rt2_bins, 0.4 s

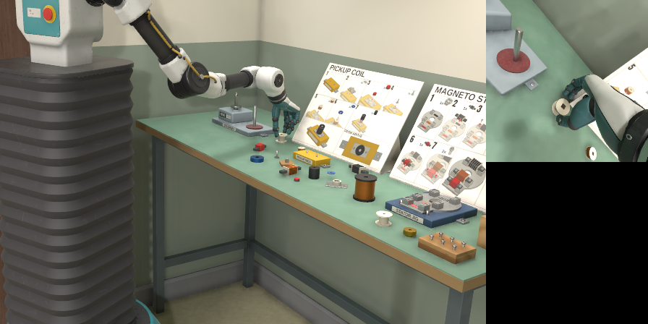R 564 -424 36, 0 0 -100, 99 -15 0, 44, tips 15 18 125, 24 77 125, 6 77 125, -10 40 66, -21 39 60. Base. Camera -1370 -1365 569, 83 47 -29, 50 -87 3

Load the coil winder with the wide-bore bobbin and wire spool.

0 128 128 124 128 128 128 176 128 133 127 128 124 128 128 123 128 128 128 128 128 128 128 128 128 128
